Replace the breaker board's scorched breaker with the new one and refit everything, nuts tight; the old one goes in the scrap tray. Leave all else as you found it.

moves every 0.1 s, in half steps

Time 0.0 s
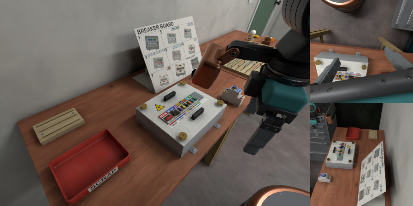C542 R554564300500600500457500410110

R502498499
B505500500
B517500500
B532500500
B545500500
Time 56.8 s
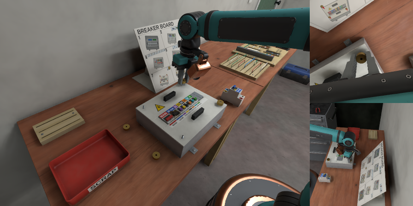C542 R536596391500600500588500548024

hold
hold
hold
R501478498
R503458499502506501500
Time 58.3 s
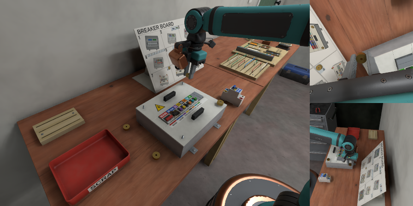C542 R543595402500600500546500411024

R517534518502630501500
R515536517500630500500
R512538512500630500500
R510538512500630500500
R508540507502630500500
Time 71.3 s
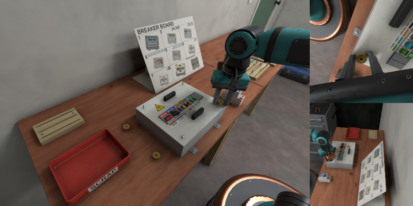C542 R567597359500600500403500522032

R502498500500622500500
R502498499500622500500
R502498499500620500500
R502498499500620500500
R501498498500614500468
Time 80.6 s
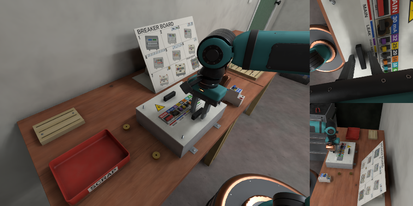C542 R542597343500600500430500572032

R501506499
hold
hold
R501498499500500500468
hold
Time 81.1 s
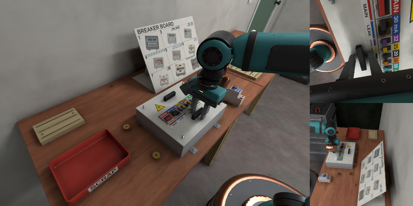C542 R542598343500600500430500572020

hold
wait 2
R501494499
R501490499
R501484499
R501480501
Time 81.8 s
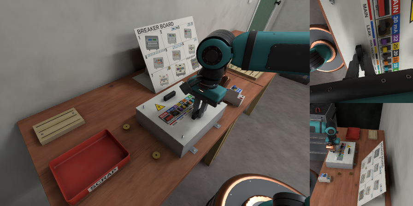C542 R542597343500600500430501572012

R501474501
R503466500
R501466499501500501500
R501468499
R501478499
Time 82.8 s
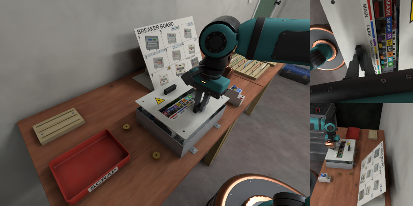C542 R541588342500600500430500572012

R430456480
R398460473
R372470476
R363478484
R361486499
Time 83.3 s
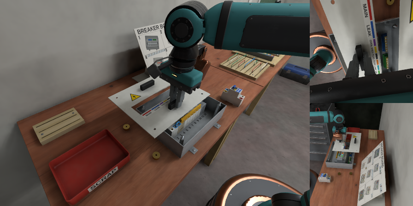C542 R517582338501600500430500572012

R362492516
R366496537
R372500557
R385508575
R395520588
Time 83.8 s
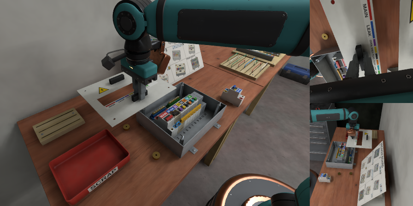C542 R489582349500600500430500572012

R411538597
R425558597
R442580591
R457598578
R472608557
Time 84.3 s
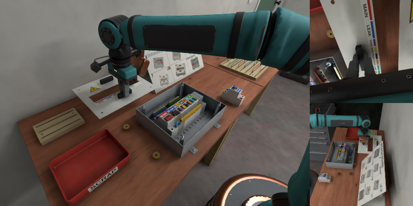C542 R474598368500600499430501572012

R485608536
R495590517
R500562506
R503534500
R501516499501500501520
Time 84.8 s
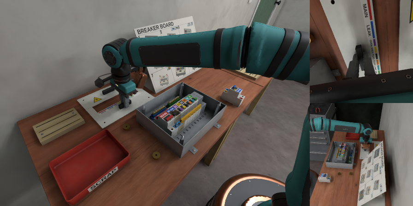C542 R473614371500600500430500572012

hold
hold
R501498499500500500500
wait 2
R503476500
R504448499
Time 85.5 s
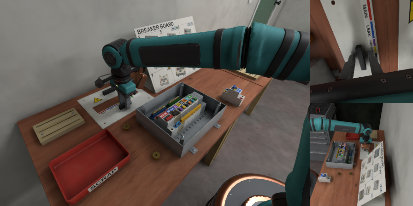C542 R472614371500600500430500572032

R513410496
R530386490500500500478
R562384479
R596402468
R624432459
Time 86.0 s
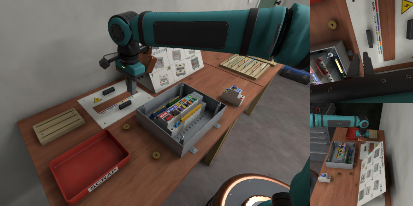C542 R481593369500600500430500572010

R639458454
R646478453
R648490451
R646498450
R646502450
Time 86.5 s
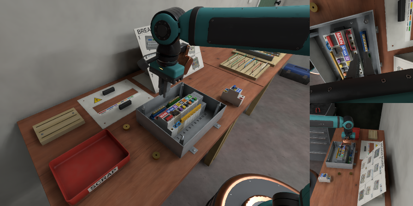C542 R515588357499600500430500572010

R641508453
R631516457
R599524467
R566528478
R534520488
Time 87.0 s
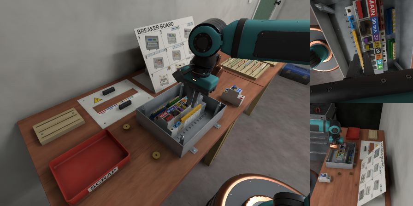C542 R538593350499600500430500572010

hold
R506500497
hold
hold
R504508499
R506516497
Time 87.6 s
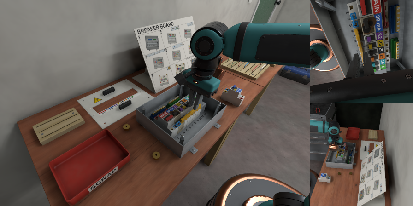C542 R539595350500600500430500572010

R506520497
R503518497
R500514500
R499510501
R499508501
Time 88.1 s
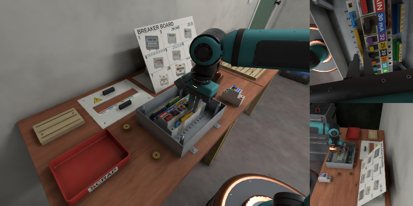C542 R539598350500600500430500572010

R500506500
R501510499
R501512499
R501514499
R501510499
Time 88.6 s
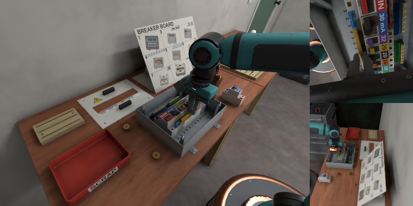C542 R539601350500600500430500572010

hold
R501502499
hold
hold
hold
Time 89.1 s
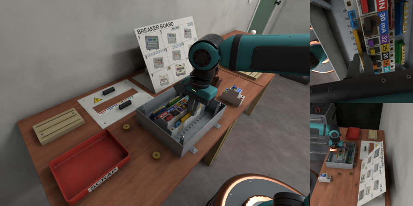C542 R539602350500600500430500572010

R503498500500500500490
hold
hold
hold
hold
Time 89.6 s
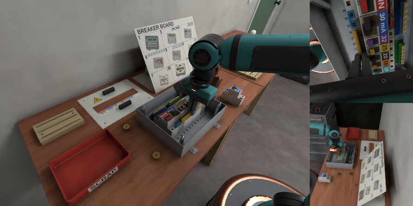C542 R539602350500600500430500572005

R501494499
R501492499
R501486499
R501482499
R501474499
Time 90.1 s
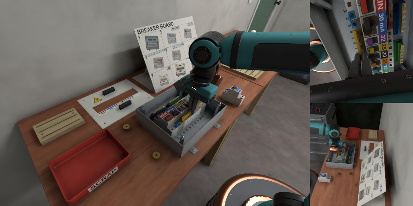C542 R539600350500600500430500572005

R501468499
R501464499
R501464499
R501474499
hold
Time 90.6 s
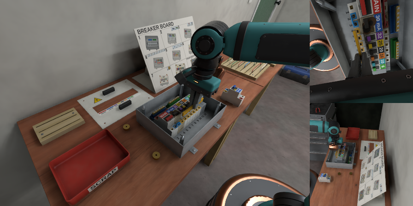C542 R539593350500600500430500572005

hold
hold
R500478500
R493460499
R460450498
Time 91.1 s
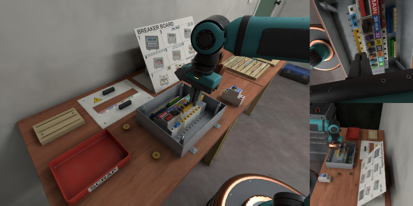C542 R538589350500600500430500572005

R421454498
R384470499
R361486499
R351500498
R347506497
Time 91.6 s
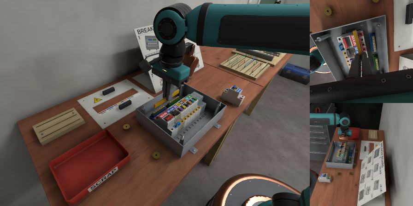C542 R511585350501600500430500572005

R347510496
R347512496
R349514498
R349514498
R349512498
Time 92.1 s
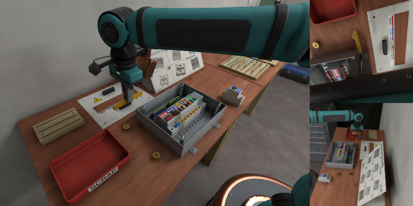C542 R478588349501600500430500572005

R349512498
R349512498
R347514499
R349514498
R349514498
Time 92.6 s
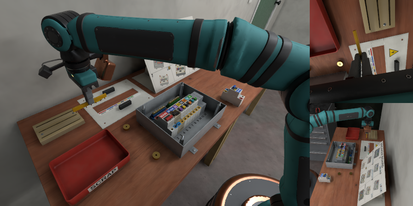C542 R444591349501600500430500572005

R350518499
R353526499
R363540500
R378550499
R415554498
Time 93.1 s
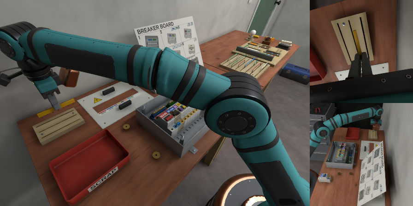C542 R414599349501600500430500572005

R453550499
R484530502
hold
R501502501
hold
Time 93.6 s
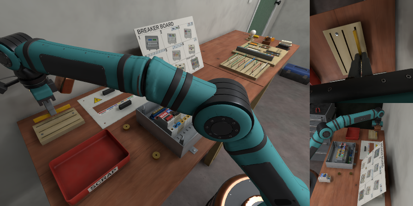C542 R410605349500600500430500572005

hold
hold
hold
R504496501
hold
R503496503
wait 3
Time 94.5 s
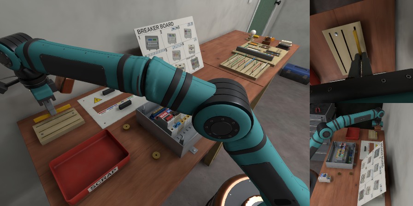C542 R410605349500600500430500572005

hold
R504502499
R503508497
R503512497
R501512499
R503512500
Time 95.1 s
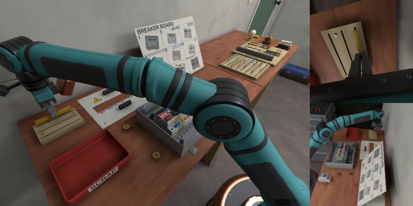C542 R410607349500600500430500572005

R503512500
R503510500
R501508501
hold
hold
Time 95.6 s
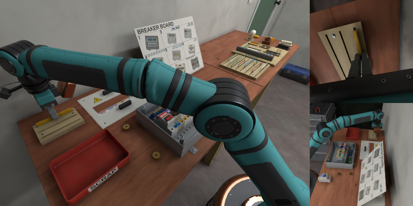C542 R410610349500600500430500572005

hold
R503496500
hold
R503496500500502500511
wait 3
R503494500500498500500
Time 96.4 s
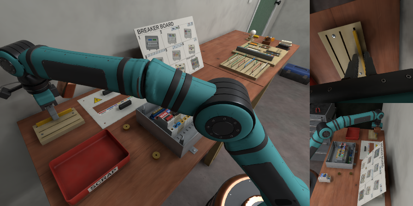C542 R410610349500600500431500572016

R503476500500496500500
R508452500500490500500
R531424497500478500500
R562406494501464501518
R599412489501454501500
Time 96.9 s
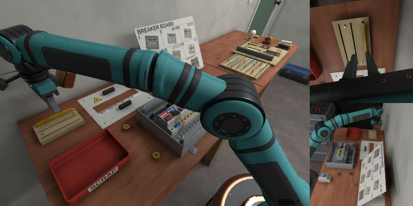C542 R416597348500600500421500561032

R626432486500450500500
R642460485500448500500
R650478485500448500500
R653488484500448500500
R655492483500450500500
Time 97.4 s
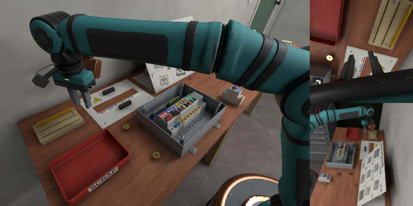C542 R446590344500600500404500526034

R654496483499450498500
R654498483500450500500
R653498484500450500500
R653496482500450500500
R652496482500450498500
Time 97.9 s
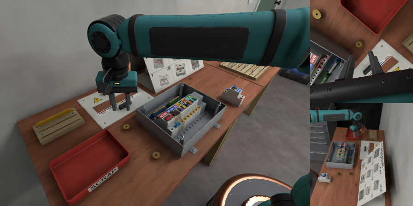C542 R479590341499600500401499489034

R652498483500448498500
R652498483500448498500
R652500482500450500500
R647502482500450500500
R636506484500450500500
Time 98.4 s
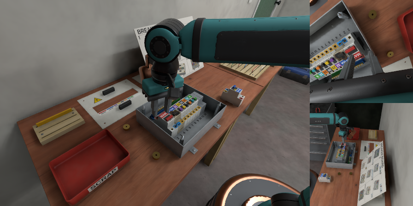C542 R512591337499600500412499452034

R606512488501448498500
R575514491501452498500
R540512496501466498500
hold
hold
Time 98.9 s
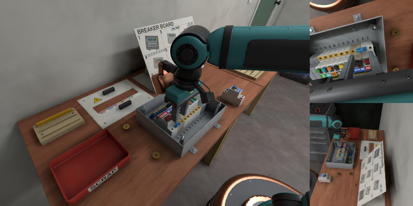C542 R524593336500600500428500431034

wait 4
R501498499
hold
hold
R506500494
R508504491
R507512493
R504518496
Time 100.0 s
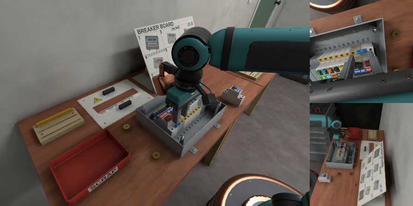C542 R525594335500600500428500431034

R501526499
R501530499
R501530499
R501526499
R501518499
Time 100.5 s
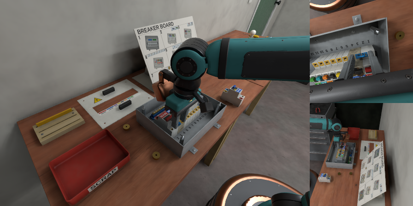C542 R525601335500600500428500431034

R503512500
hold
hold
hold
R501498499499500501497
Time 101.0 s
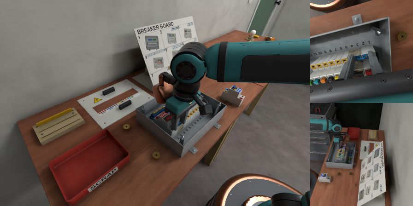C542 R525602335500600500428500431034

R501498499499500501496
R501498499500500500497
hold
R501498499500500500497
hold
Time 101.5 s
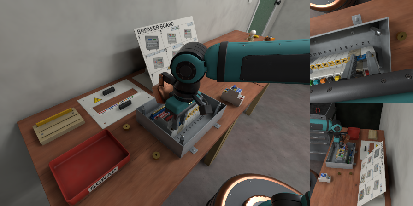C542 R525603335500600500428500431025

R503498500500500500497
hold
R501498499500500500497
hold
R500498500
R499498501
R497498506
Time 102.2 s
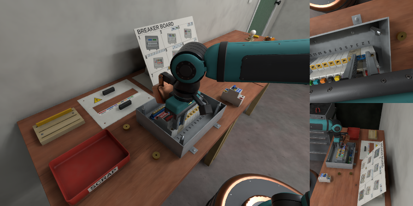C542 R525603335500600500428500431021

R497498506
R497498506
R497498503
hold
hold
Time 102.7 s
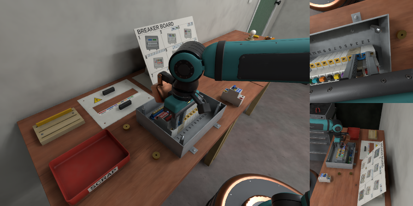C542 R524602336500600500428500431022

hold
R501496501501500501494
R501494501
R501488501
R500482500
